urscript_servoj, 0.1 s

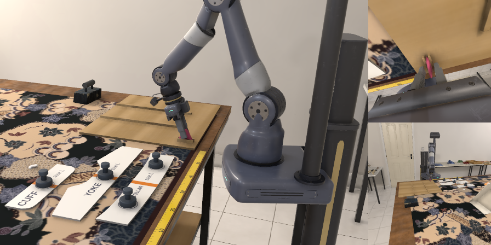R joints 30 32 108 -5 61 -10, 297 -158 39, -34 10 -93, -29 -96 0, 25. Torso joints 446. Base. Camera 381 1291 614, -5 -94 -35, -100 4 4
servoj([0.5227, 0.5641, 1.8800, -0.0938, 1.0585, -0.1730])
rq_move(197)
set_torso([0.446])
set_base([0.000, 0.000, 0.0000])

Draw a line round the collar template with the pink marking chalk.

rq_move(207)
set_base([0.000, 0.000, 0.0001])
